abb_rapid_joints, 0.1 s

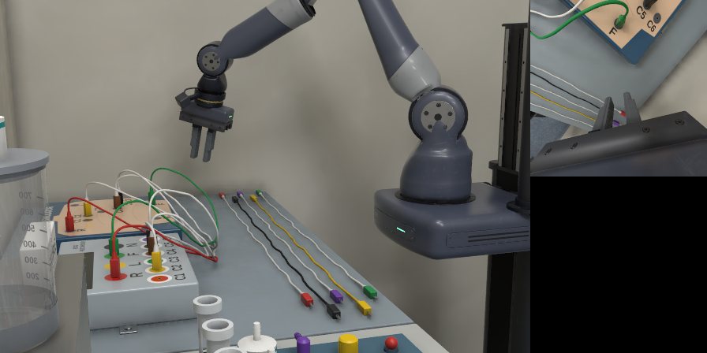R joints 28 37 83 -9 47 -78, 510 -264 995, 15 -20 -97, 81 -54 24, 21. Torso joints 540. Base. Camera 718 1206 1237, -23 -95 -20, -97 24 -2
MoveAbsJ [27.7,36.7,83.1,-8.5,47.3,-78.2], vmax, fine, tool0;
g_MoveTo 20.8;
Set_torso [539.7];
Set_base [0.0,0.0,0.0];

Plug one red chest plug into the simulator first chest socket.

MoveAbsJ [25.9,37.1,86.9,-24.4,45.6,-73.6], vmax, fine, tool0;
